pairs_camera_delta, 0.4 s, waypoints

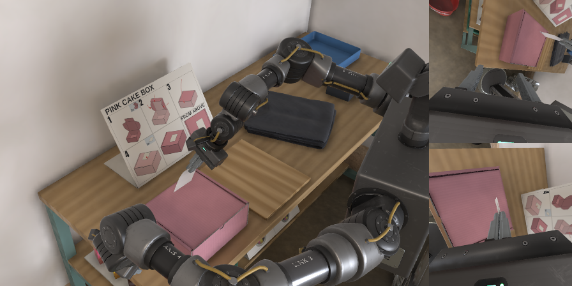R -67 72 1399, -49 60 64, -65 -74 19, 0. L -161 267 1137, 15 29 94, 58 -80 15, 73. Base. Camera 1188, 1 -77 -64

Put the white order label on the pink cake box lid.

R: position x=-3 y=+7 z=-6 rotation rx=+1.9 ry=+1.0 rz=-1.2 grip=+1 | L: position x=+0 y=-1 z=+1 rotation rx=-0.1 ry=+0.0 rz=+0.0 | base forward=+0 left=+0 turn_left=+0.0
